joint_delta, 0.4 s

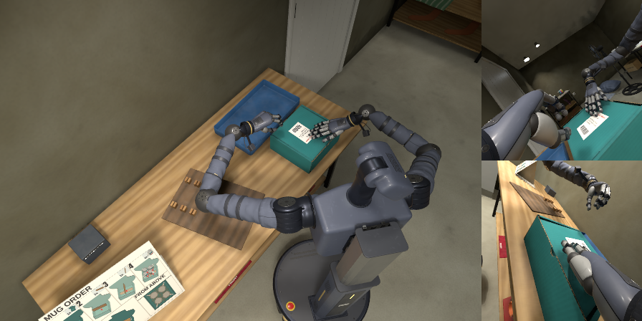R joints 55 44 -56 93 100 -64 -49, 528 -118 73, 3 20 -98, 11 97 20, 30, tips 56 104 74, 27 144 97, 5 153 101, -17 145 97, -40 123 85. L joints 56 60 -52 100 137 -44 -62, 545 149 228, 22 -63 -74, -23 71 -67, 21, tips 15 -29 124, 24 -65 126, 6 -64 125, -10 -41 65, -21 -39 59. Torso joints 642. Base. Camera -395 408 1451, 54 -5 -84, -17 -98 -6

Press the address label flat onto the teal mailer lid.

R522443483442476493503497t500500500i500499500m500495505r500497503l500499501 L500498500496501498498501t500500501i500500500m500500500r500500500l500500500 B500500500
